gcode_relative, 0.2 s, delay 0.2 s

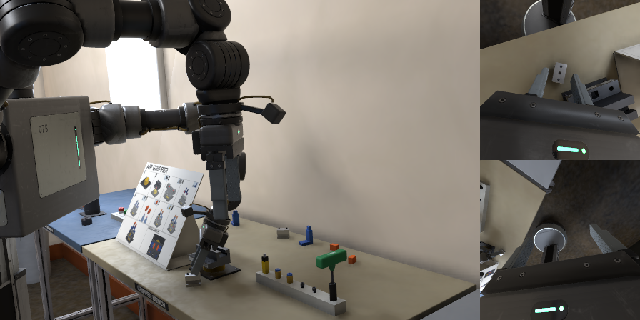R 561 -293 332, 0 0 -100, 0 -100 0, 110. L 369 191 50, -46 -11 -88, -24 97 0, 45. Base. Camera 704 -1038 500, -16 98 -14, 99 15 -7

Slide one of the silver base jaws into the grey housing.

T2 G91 G1 X0.5 Y0.0 Z-1.6
